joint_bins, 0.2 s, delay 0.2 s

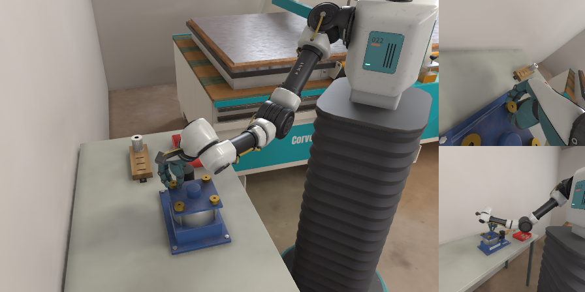R joints 38 9 64 -31 -105 92, 517 -417 139, 1 0 -100, -26 -97 0, 17, tips 6 32 123, 26 60 124, 6 67 126, -10 43 56, -22 42 51. Torso joints 457. Base. Camera 1114 103 754, -72 -44 -53, -52 86 -1

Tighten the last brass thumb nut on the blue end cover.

129 128 125 128 129 128 90 132 126 129 126 132 129 128 127 128 128 127 131 128 127 131 128 128 128 128
